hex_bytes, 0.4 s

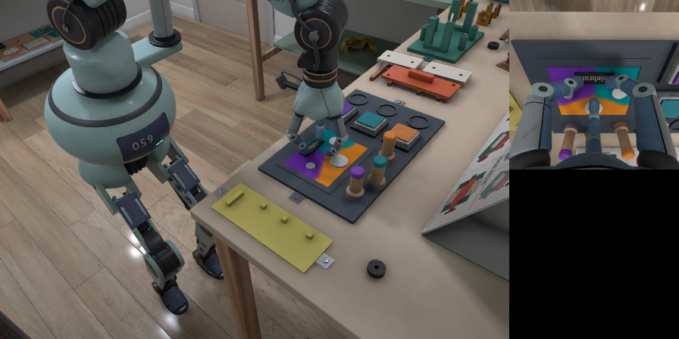R 84 519 612, 0 100 0, 96 0 29, 38, tips 0 -27 146, 24 14 146, -24 14 146. Base. Camera 541, -6 69 73, 100 9 0

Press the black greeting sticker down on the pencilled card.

76D701805800800800B99800800800800800800800800800800800800
